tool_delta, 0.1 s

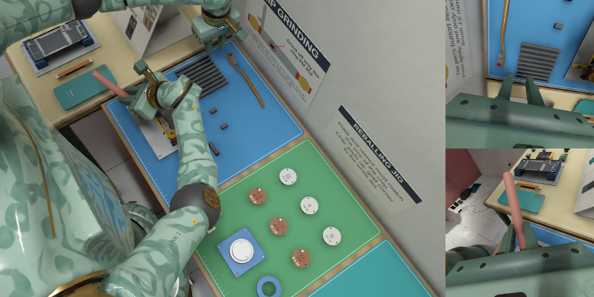R -219 914 506, -74 60 31, 38 -1 92, 19. L 8 888 643, -1 100 0, -87 -1 -50, 27. Base. Camera 990, 3 93 37, 100 -3 0

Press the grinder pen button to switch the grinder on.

R489501474501514500481 L500500500 B500500500
